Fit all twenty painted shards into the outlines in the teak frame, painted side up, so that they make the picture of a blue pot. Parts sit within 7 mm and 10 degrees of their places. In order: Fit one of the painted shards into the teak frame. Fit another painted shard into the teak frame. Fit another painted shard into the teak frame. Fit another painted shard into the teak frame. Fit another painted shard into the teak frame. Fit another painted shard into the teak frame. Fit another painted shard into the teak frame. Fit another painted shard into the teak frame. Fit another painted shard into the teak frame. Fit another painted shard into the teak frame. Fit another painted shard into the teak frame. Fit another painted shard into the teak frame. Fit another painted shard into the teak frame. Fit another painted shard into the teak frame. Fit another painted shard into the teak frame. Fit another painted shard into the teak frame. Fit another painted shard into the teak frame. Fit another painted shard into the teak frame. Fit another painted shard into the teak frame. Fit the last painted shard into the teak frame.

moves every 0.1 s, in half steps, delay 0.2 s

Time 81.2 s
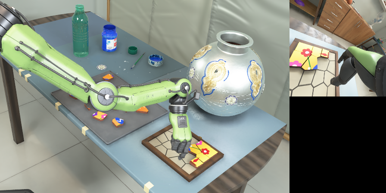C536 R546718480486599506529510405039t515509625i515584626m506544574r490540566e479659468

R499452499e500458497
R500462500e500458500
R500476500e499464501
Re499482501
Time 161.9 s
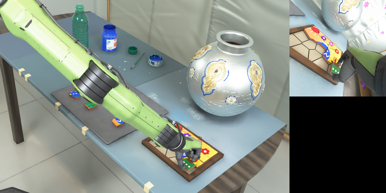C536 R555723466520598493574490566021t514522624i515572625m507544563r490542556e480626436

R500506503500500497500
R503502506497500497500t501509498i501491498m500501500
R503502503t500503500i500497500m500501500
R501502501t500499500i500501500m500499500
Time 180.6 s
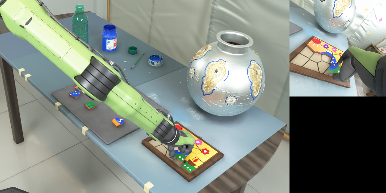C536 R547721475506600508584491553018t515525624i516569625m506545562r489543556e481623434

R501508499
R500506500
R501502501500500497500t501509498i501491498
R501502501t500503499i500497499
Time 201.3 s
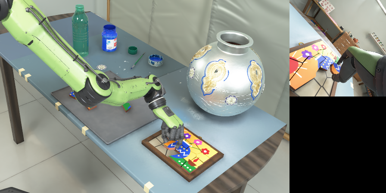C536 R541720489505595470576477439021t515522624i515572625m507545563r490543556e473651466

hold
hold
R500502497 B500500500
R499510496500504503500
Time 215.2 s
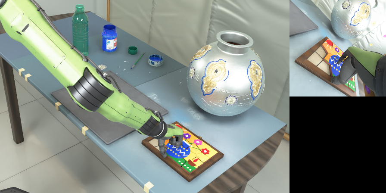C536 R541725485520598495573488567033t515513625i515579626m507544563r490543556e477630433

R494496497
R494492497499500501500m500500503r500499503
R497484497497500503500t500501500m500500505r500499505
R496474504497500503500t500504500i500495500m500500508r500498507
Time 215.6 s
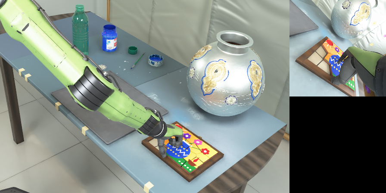C536 R541725484519598495573489568033t515513625i515580626m507544566r490542558e477629433

R477466537497498503500t500505500
R456464572501498501500
R441474590507500499500t500509499i501492499m500500499r500500499
R436486595511504497500t500501500i500499500m499500500r500500501
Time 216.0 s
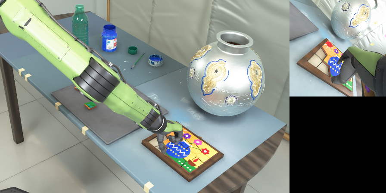C536 R539720487517598493573492568029t515516625i515576626m507543573r490540565e481621434

R435496593517508500500i500501500m500500501
R436500595520512503500m500500501
R439504595518516504500
R439508598517520509500
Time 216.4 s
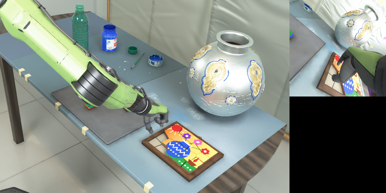C536 R525716507518598501575486565023t515520624i515573625m506543574r490540566e478628434

R439510598516520513500
R442512598513520516500
R443516596508518517500
R445516592503516520500
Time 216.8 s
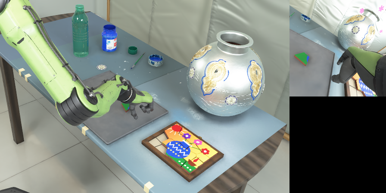C536 R510718530511599512585484550026t515518625i515575625m506543574r490540566e462655445

R455514576500512517500
R465510555500508514500
R480506528
hold
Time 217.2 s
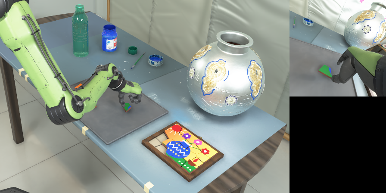C536 R499721548500599513591495541026t515518625i515575625m506543574r490540566e452667462

hold
hold
R501520501499500501500
R501538504500500503500t500502500i500499500
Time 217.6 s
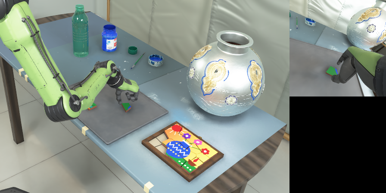C536 R497722550498599513592497540026t515518625i515575625m506543574r490540566e451667464

R501536504500500503500t501506499i501495499m500500499r500500499
R501522501t500505500i500496500m500501500
R500512500t500511500i500489500m500500501
R500506500t500502500i500498500m500500501
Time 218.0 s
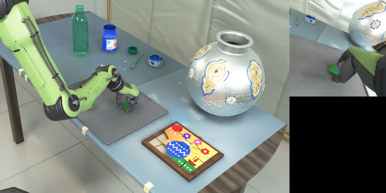C536 R497727551496599513592499540023t515520624i515573625m506543574r490540566e450668466

Rt501507498i501493498m500500498r500501498
R501502499500502500500t501512497i501490497m500500497r500500497
Rm500500497
R501500499500500500500i501490498m500500497r500500497
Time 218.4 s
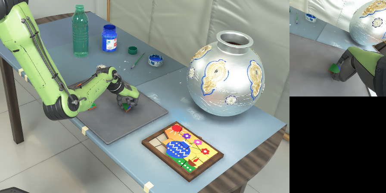C536 R497729551495599513592499540015t515526624i516568625m506544573r490540564e450669466

Rt501513497i502489498m500500497r500500497
R503496500m500500497
R501490501t501511498i501491498m500500497r500501497
R500480500500500497500t500506499i500494499m500500497
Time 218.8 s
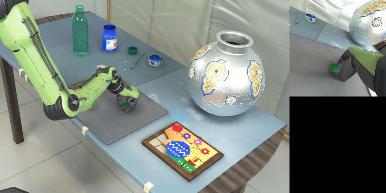C536 R497729551495599513592499540014t515526624i515567625m507544570r490540561e450669466

R503472494501498496500t500505499i500495499m500500497
R520462460506492486500m500501498r500501499
R541456422511484477500r500501500
R552464400511474477500t501506499
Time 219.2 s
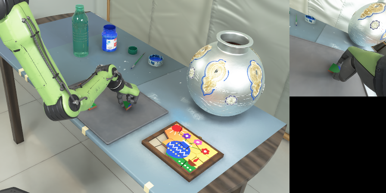C536 R498724550498599514591496541014t515526624i515568625m507544566r490541558e453666460

R555478394507468482500
R558488394500466489500t501507498i501493498
R560492395493468496500t500509498i501491498m500500499r500500499
R562496398490474501500t500510498i501490498r500501498
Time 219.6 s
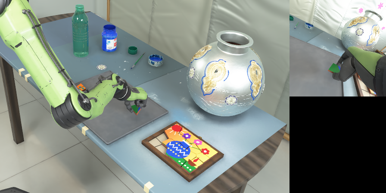C536 R509718531509597520582481554015t515526624i515568625m507545565r490542558e464651441

R564500397490480507500t501511497i502489497m500500498
R565504395492490511500t501513497i502488497
R562506398494500514500
R551506415499506513500
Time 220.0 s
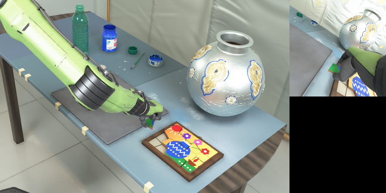C536 R524718506504599515569486571014t515527624i515567625m507545564r490543556e481622434

R534504438501508510500
R516502467
R504502490t501508498i500492498r500500499
Rt501505499i500496499r500499500
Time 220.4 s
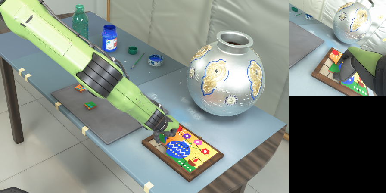C536 R534719490496599515572493569014t515527624i516567625m507545563r490543556e482619434

R500500500m500500501r500499501
R499502499500502500500i501495499m500500502r500499502
R497512497504502499500
R494522494508502497500
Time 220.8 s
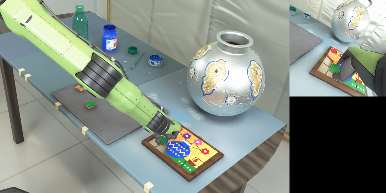C536 R534719490496599515572493569015t515526624i515568625m507545563r490542556e482619434

R496524496507502496500
R497520497504502496500
R499514501501500496500
R499508501501500496500
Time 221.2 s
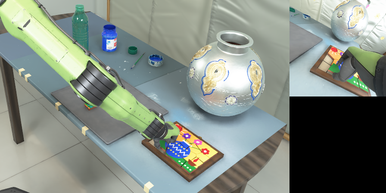C536 R533723489498598519573488567015t515526624i515568625m507545565r490542558e478627432

R501504501
R501504501500500497500t500504499i500496499m500500501r500500501
R501502501t500501500i500499500r500500501
R501502501t500499500i500501500m500500499r500500499
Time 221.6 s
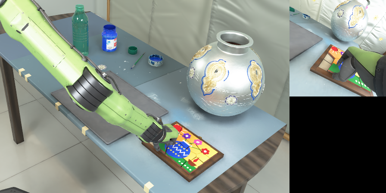C536 R533725489500598520573487567015t515526624i515568625m507545565r490542558e476629432

Rt500498500i500502500m500500499r500500499
R500500500t500497500i500503500
Rt500497500i500503500
Rt500497500m500499504r500499503
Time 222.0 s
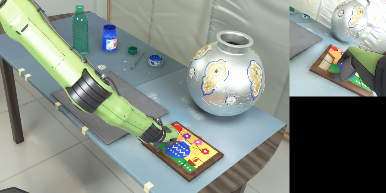C536 R534725489501598520573486567017t515525624i515570625m507545565r490542557e476630432

Rm500500506r500499505
R499498499m500500506r500499505
R497498497499500501500m500500503
R494496497497500503500m500500502r500500503
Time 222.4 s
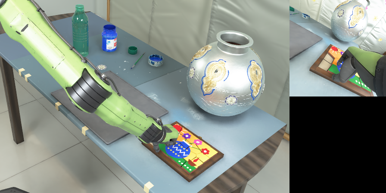C536 R534725489501598520573486567021t515522624i515573625m507544568r490541560e476630432

R494492497497500503500m500500502
R499484499497500506500r500500502
R496474504496498507500t500496500i500504500m499500502
R473466532494490508500t500494500i500505500r500499501
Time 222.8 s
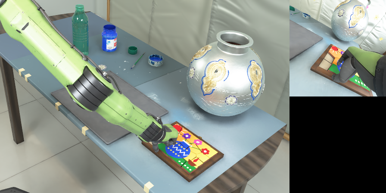C536 R533724488499598518573488567022t515521624i515573625m507544572r490541564e477628432

R448464564494480508500
R429476579500478503500m500500501r500500501
R422488581504484499500i500501500
R419494578511492497500
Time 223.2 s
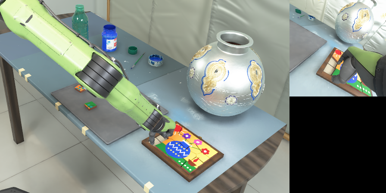C536 R527718495493599514568494573029t515516624i515577625m506544574r490540566e483618434

R418498576514500497500
R418502576517508500500
R419504578518516501500
R422506578517520506500
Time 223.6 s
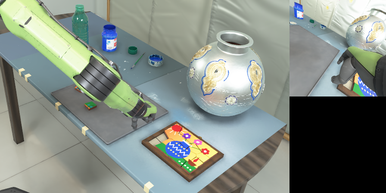C536 R510717511494598520563488577030t515515624i515578625m506544574r490540566e480623432

R424508579516524507500
R422510581511526511500
R424512582506526514500
R425516581500524517500
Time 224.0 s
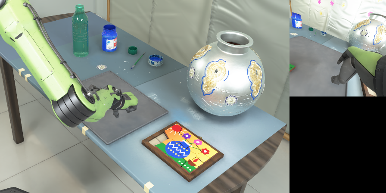C536 R493718528494594533574482565030t515515624i515578625m506544574r490540566e464645432

R428516578497520520500
R439512564496514518500
R455508545494508514500
R475504523496504507500
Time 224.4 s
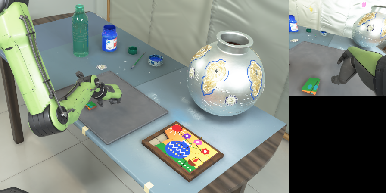C536 R477721546489593535586491550030t515515624i515578625m506544574r490540566e443666445

R490502507
hold
R500500500500500500500
hold
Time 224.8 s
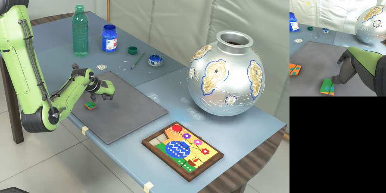C536 R470722552485593533588498547030t515515624i515578625m506544574r490540566e437671452

R500500500 B500500501
B500500510
B500500526
R499500501 B500500545
B500500558
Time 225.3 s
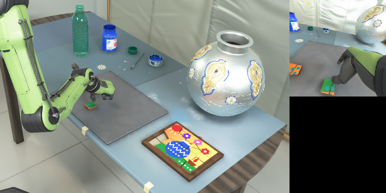C536 R470722553484593533588498548030t515515624i515578625m506544574r490540566e437671453

R497500503 B500500564
B500500562
B500500554
B500500540
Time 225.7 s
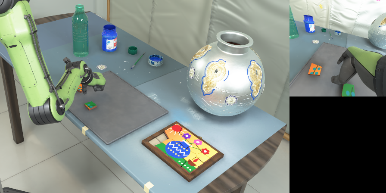C536 R456722568479593530579498561030t515515624i515578625m506544574r490540566e439671464

B500500521
R501500499
R503500497
hold
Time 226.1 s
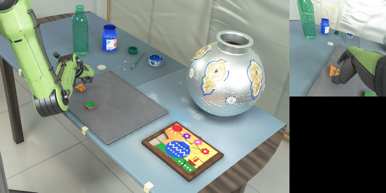C536 R444722578476593527571498570030t515515624i515578625m506544574r490540566e440671473

hold
hold
R499518504501500501500
R499536507500500503500t500501500i500499500
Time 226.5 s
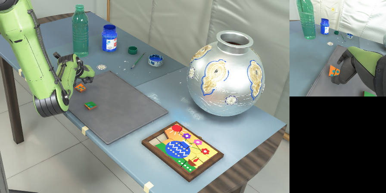C536 R444722578476593527571498570030t515515624i515578625m506544574r490540566e440671473

R499534504500500503500t501505500i501495500m500500499r500500499
R500522503t500504500i500497500m500499500r501500500
R500512500t500511500i500489500
Rt500503500i500497500
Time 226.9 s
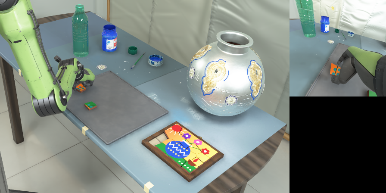C536 R444727578475593528571499570028t515517624i515577625m506544574r490540566e438672474

R500502500t501507499i501492499m500500498r500500498
Rt501510498i501490498m500500497r499500497
Rt500508498i500492498m500500497
Rt500509498i500492498m500500497r500500497
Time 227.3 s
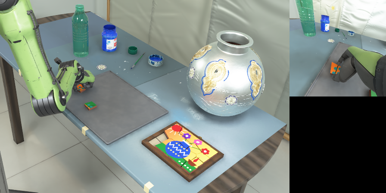C536 R444729578474593528571499570020t515522624i516571626m506543574r491540566e438672474

R501500501t501511498i501490498m500500497r500500497
R501496501m500500497
R501490501t501514497i502488497m500500497r500500497
R501480501m500500497
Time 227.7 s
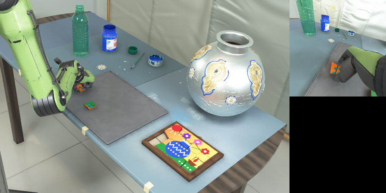C536 R444729578474593528571499570018t515523624i515570625m506543570r490540562e438672474

R507472496501500499500t500509498i501491498m500500497r500501497
R540464483507498493500t500506499i500495499m500501498
R574458469513494487500r500501499
R595468459513488484500m500501500r500501500
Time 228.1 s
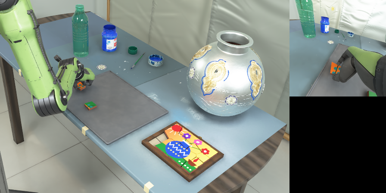C536 R445725578475593528572498570018t515523624i515570625m506543566r490541559e439671473

R605480458510484484500i501494499
R608490458506484486500
R606492462501486490500t500507499i501493499
R606494462499488493500t500509499i501491499
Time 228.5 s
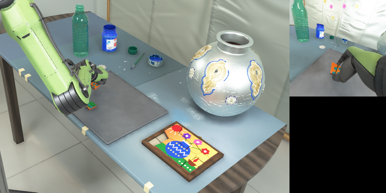C536 R464719571482592535565485574019t515523624i515570625m506544565r490542558e460658465

R609498462497492494500t501510498i501490498m500501499r500501499
R609502462496498499500t501511498i501489498m500501498
R606504462497504503500t502513497i502487497
R608508461500512506500t501513497r500500499
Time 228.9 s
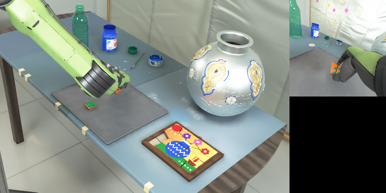C536 R487717562485593533557481580019t515523624i515570626m506544565r490542557e478639464

R603510459501518507500
R585508466504518507500
R559506475503514506500
R531504486501508501500
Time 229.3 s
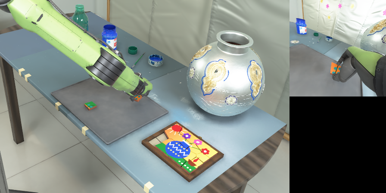C536 R510719554483593534563484576019t515524624i515570626m506545563r490543556e483632467

R510502496500504500500t501511498i501489498
Rt501507499i501493499
Rt501505499i501494499m500500501r500500501
Rm500499502
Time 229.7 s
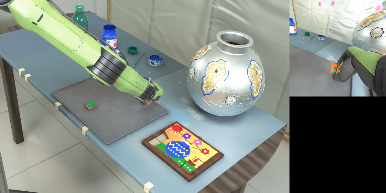C536 R518720550483592536569485571019t515524624i515570626m506545563r490543556e483632467

Rr500499502
R499500501
hold
R499498501
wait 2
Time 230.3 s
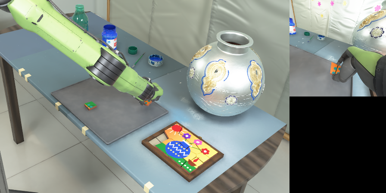C536 R518720551483592536569485571019t515523624i516570626m506544565r490542558e483633467

hold
B500500496
B500500483
B500500465
R500500497 B500500448
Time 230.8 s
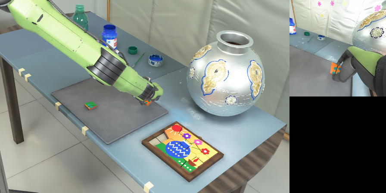C536 R518720550484592536570485570019t515523624i516570626m506544565r490542558e483632465

R501500496 B500500438
B500500435
R500500500 B500500439
B500500447
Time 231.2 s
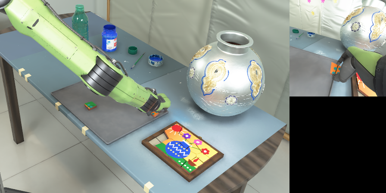C536 R527720529488592538578485560019t515523624i516570626m506544565r490542558e481632451

B500500462
B500500480
R500500503
R499500504
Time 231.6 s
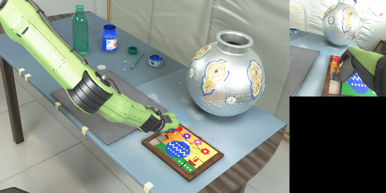C536 R534720503495592540587485547019t515523624i516570626m506544565r490542558e476633434

hold
R499498501
hold
hold
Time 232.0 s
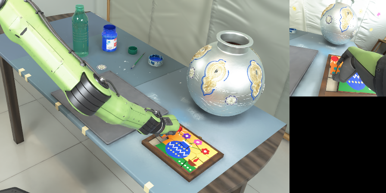C536 R534720502495592540587485546019t515523624i516570626m506544565r490542558e475633433

R499502501
R501510507501502496500
R501520513501502493500
R500522508501502493500
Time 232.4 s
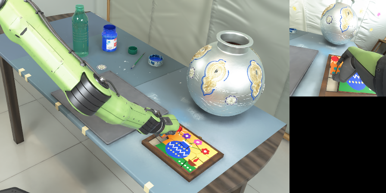C536 R534720502495592540587484546019t515523624i516570626m506544565r490542558e475633433

R499520504
R499514501500500497500
R500508500
R500504500
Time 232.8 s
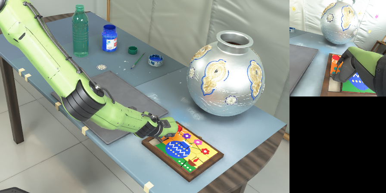C536 R534724504499591541587480545019t515523624i516570626m506544565r490542558e472639435

R501504499t501505499i500496499m500500501
R501504499500500500500t500502500i500499500
Rt500499500i500501500m500500499
R499500501500500500500t500498500i500502500m500500499
